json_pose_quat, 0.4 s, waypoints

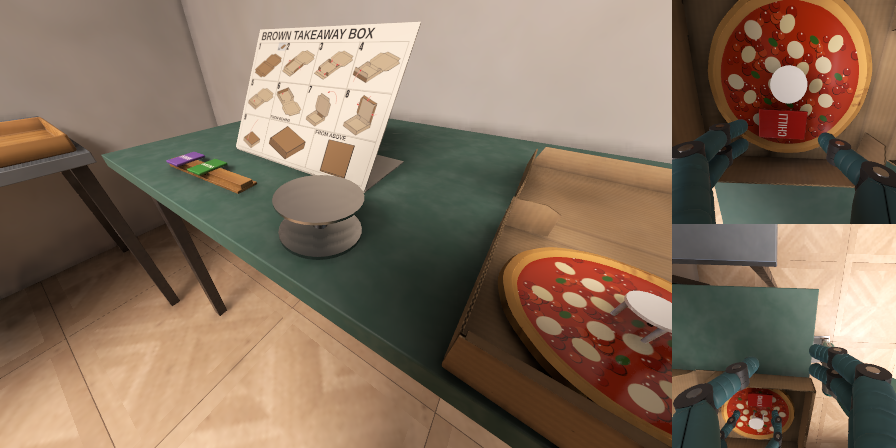R 338 -401 175, 1 0 -100, -100 1 -1, 54, tips 0 -36 145, 12 35 146, -12 35 146. L 423 -199 72, 0 -1 -100, 99 -15 0, 77, tips 0 47 146, 12 -47 147, -12 -47 147. Base. Head 31 38. Camera 182 44 234, 68 41 -61, 51 -86 0
{"right": {"position": [0.338, -0.401, 0.175], "rotation": [0.004, -0.704, 0.710, -0.002], "gripper": 0.054, "thumb": [0.000, -0.036, 0.145], "index": [0.012, 0.035, 0.146], "middle": [-0.012, 0.035, 0.146]}, "left": {"position": [0.423, -0.199, 0.072], "rotation": [0.001, 0.757, 0.653, -0.004], "gripper": 0.077, "thumb": [0.000, 0.047, 0.146], "index": [0.012, -0.047, 0.147], "middle": [-0.012, -0.047, 0.147]}, "base": [0.000, 0.000, 0.000], "head": [0.540, 0.655]}

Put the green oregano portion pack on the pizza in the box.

{"right": {"position": [0.338, -0.401, 0.174], "gripper": 0.055, "thumb": [0.000, -0.037, 0.145]}, "left": {"position": [0.425, -0.145, 0.104], "rotation": [0.000, 0.754, 0.657, -0.003], "gripper": 0.091, "thumb": [0.000, 0.055, 0.146], "index": [0.012, -0.053, 0.147], "middle": [-0.012, -0.052, 0.147]}}
